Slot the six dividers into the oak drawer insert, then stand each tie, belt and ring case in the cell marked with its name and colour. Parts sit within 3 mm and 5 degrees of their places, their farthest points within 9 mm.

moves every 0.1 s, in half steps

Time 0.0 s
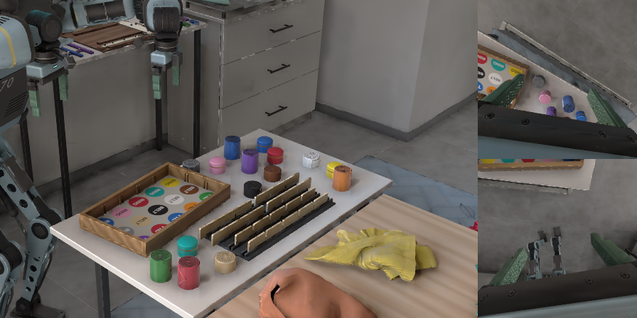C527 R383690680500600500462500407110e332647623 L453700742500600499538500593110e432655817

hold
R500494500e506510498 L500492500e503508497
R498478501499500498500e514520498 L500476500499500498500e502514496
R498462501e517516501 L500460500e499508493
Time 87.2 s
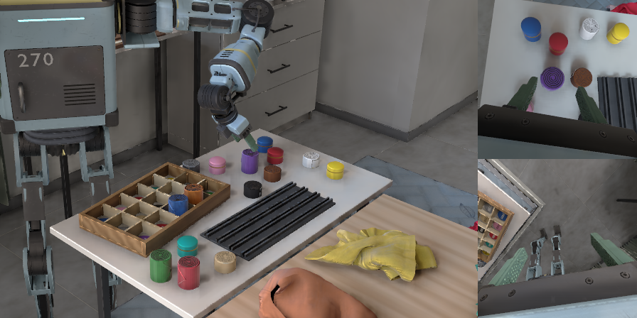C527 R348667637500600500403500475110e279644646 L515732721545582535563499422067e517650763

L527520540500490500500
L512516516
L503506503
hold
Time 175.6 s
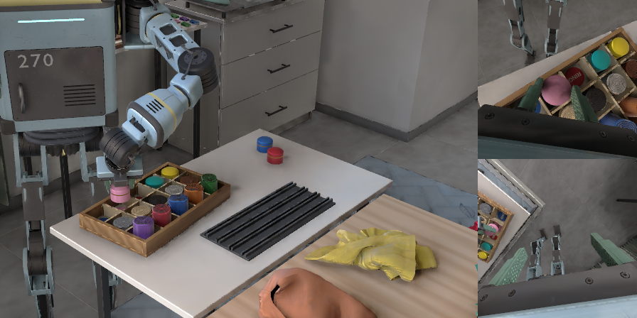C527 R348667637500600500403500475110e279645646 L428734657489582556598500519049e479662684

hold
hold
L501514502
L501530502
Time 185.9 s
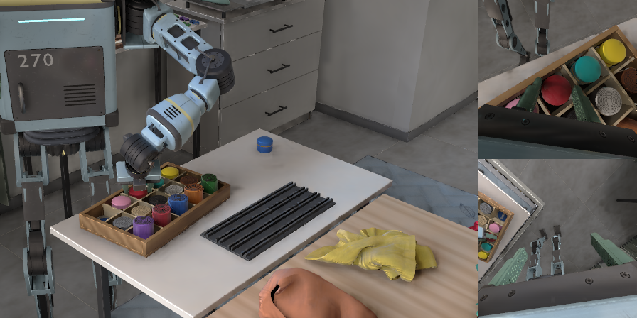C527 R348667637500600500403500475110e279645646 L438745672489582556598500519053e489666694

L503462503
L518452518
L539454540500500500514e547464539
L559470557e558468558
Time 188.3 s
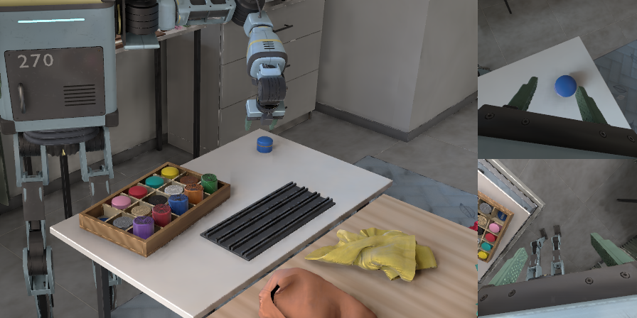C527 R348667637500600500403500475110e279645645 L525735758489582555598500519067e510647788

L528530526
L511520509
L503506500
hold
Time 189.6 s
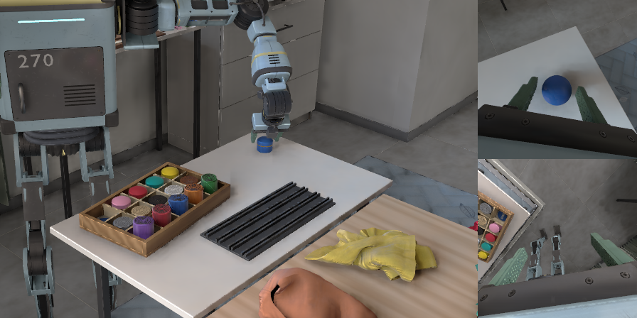C527 R348667637500600500403500475110e279645645 L529747761490582556598500519067e513648782

L500500500500500500480
hold
hold
hold
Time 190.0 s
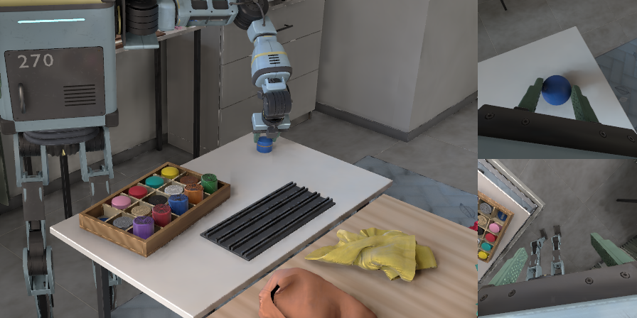C527 R348667637500600500403500475110e279645645 L529748761490582556598500519049e513648782

hold
hold
L500478500
L496454495e486496536
L480436480e484500537
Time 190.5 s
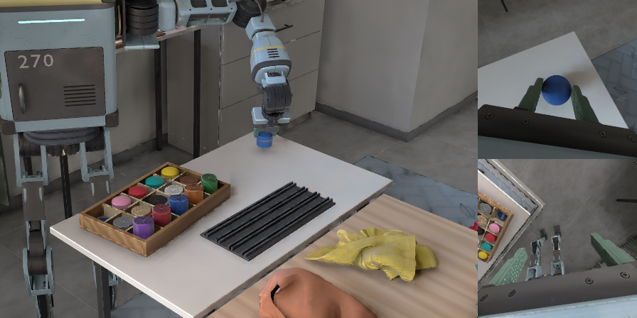C527 R348667637500600500403500475110e279645645 L528741760490583556598500519049e512647785

L463430460
L448444442
L434466430
L429484424
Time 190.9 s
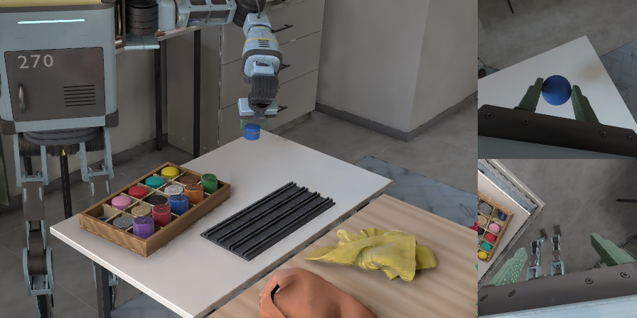C527 R348667637500600500403500475110e279645645 L515730747490583555598499518049e511647785

L428492422
L429498424
L429500424
L428500422
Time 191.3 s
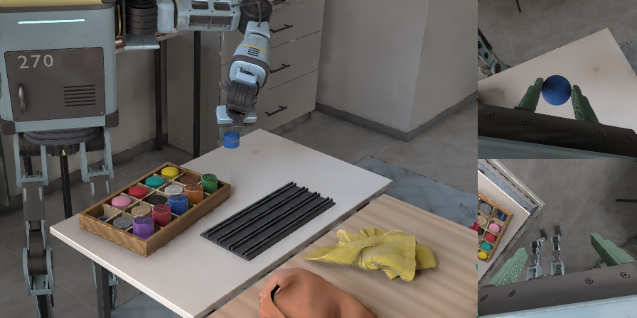C527 R348667637500600500403500475110e279645645 L500730730490582556598499518049e516649770

L429500424
L428500425e506504408
L426500423e500502402
L429498421e493504400
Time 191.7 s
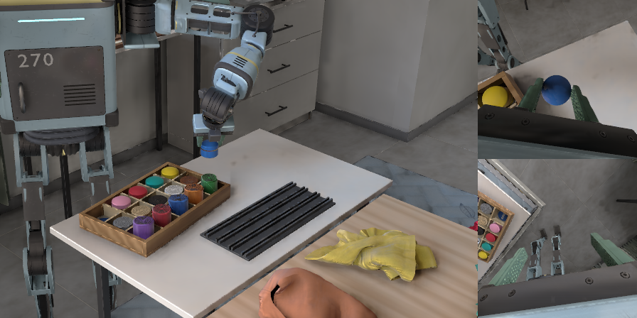C527 R348667637500600500403500475110e279644646 L483729713490582556598500518049e518651749

L429502424e488510403
L428500422e480508403
L429500424e473508404
L429500424e467510407
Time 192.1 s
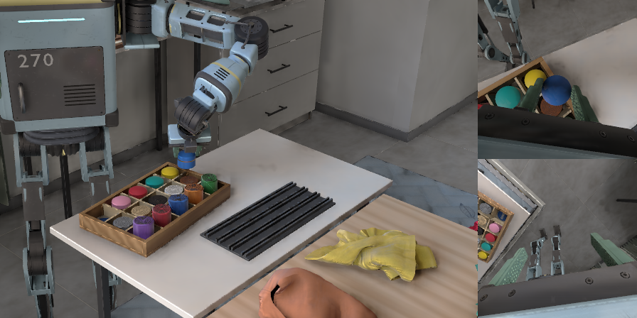C527 R348667637500600500403500475110e279645646 L468729696490582556598500519049e513653727

L428500422e462510409
L428500422e454512413
L429498424e450510417
L429500424e445510421
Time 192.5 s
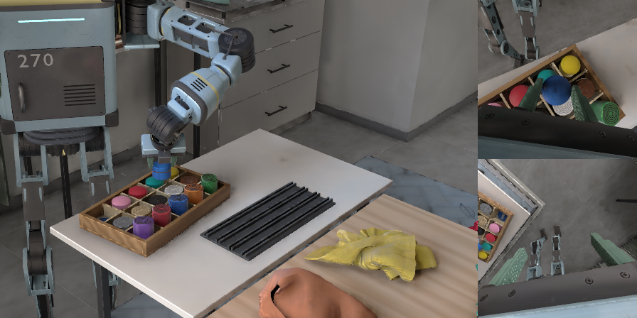C527 R348667637500600500403500475110e279645646 L452729679489582556598500519049e503655707

L429502424e439512423
L428498422e433510428
L429500424e428510435
L429500424e421510436
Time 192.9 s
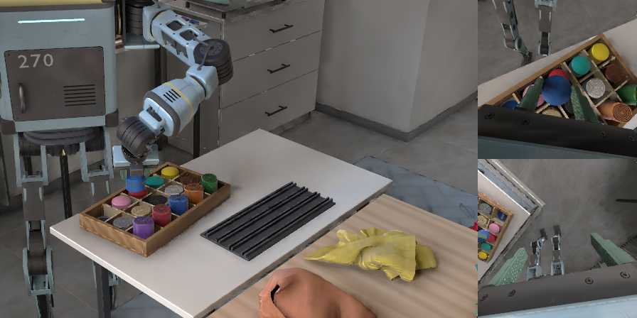C527 R348667637500600500403500475110e279645645 L436729662489582556598500519049e488658690

L429500424e416510443
L429506424e409514446
L433508428e404516453
L453518451
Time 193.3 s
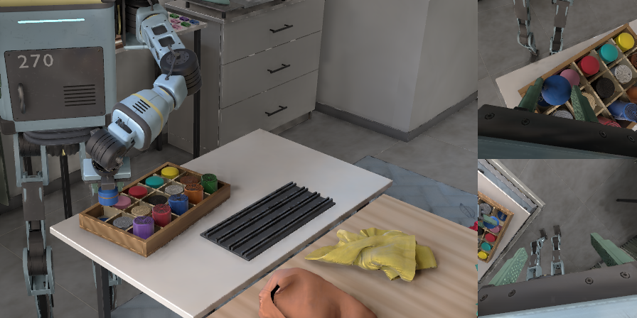C527 R348667637500600500403500475110e279645645 L421730646489582556598500519049e468661678

L472526471
L491522489
hold
hold
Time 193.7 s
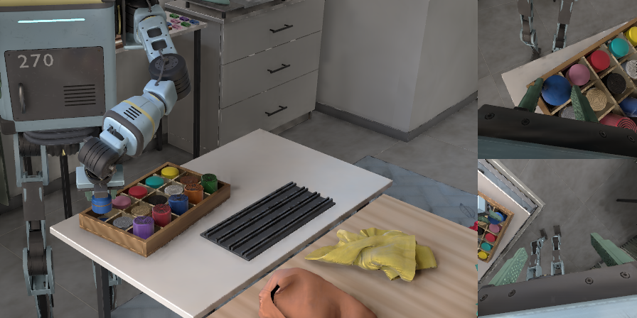C527 R348667637500600500403500475110e279645645 L418734644489582556598500519049e461664676

hold
L502516499
L503530497
L502540499
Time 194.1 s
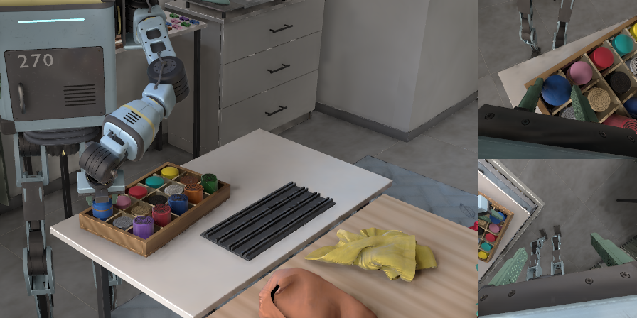C527 R348667637500600500403500475110e279645645 L419738643489582556598500519049e460666676

L500540500
L498532501
L500520500
L500510500
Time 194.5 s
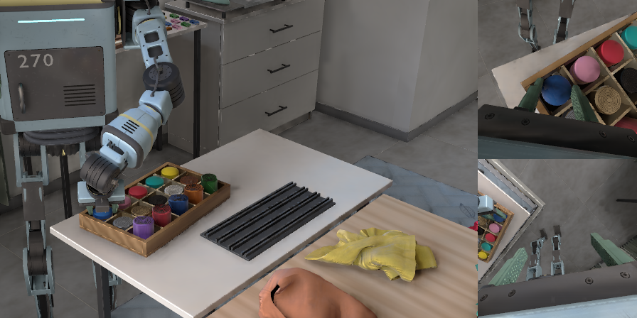C527 R348667637500600500403500475110e279645645 L419744643489582556598501519049e457670677

L500506500500500500504
hold
hold
hold
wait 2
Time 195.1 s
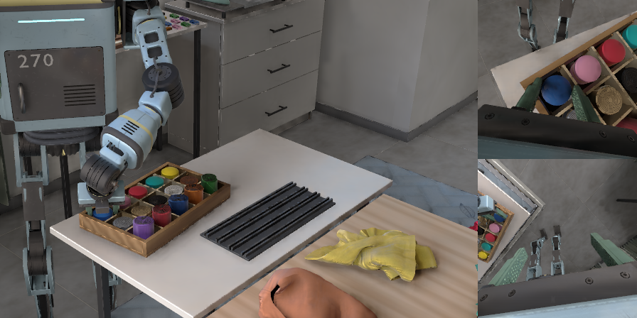C527 R348667637500600500403500475110e279645646 L419745643489582556598501519053e457671677

L500480500
L503460500497498500500
L514448498494494500500e545458503
L528442499490490498540e559452510
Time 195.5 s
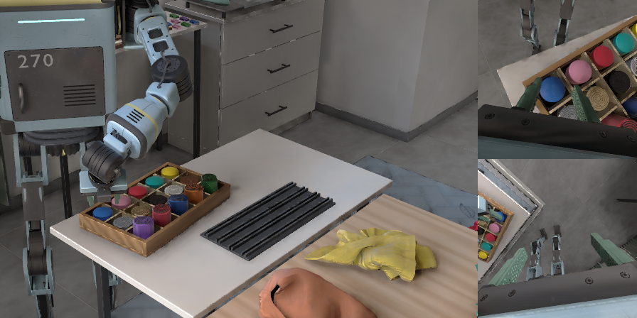C527 R348667637500600500403500475110e279645645 L421736643488584553598501522053e462665677

L541438499487486498540e571450521
L550436500486484496540
L555438500486484496540
L555438500485484495529
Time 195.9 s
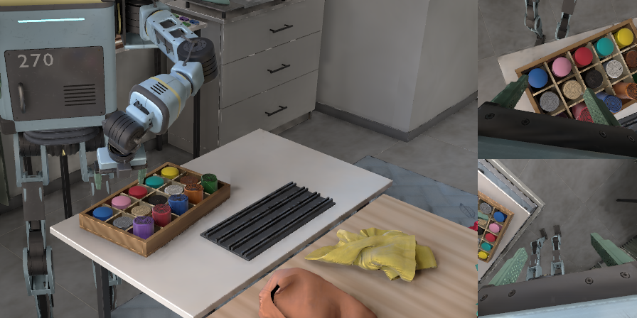C527 R348667637500600500403500475110e279645646 L432722643485590541594501533103e478655683

L558438500485484495500
L558444500488486495500
L547464499490488495500
L534484500492492497500
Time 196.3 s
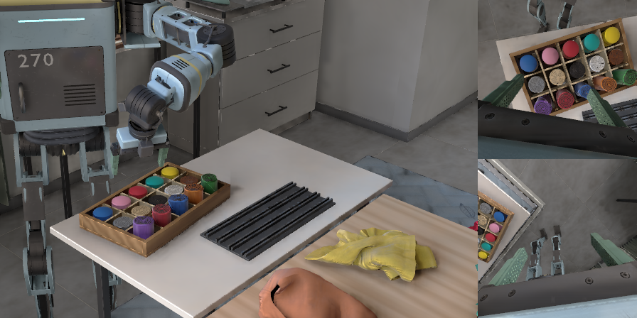C527 R348667637500600500403500475110e279645646 L443712643485594531590501543110e490647691

L518494500496496498500
hold
hold
hold
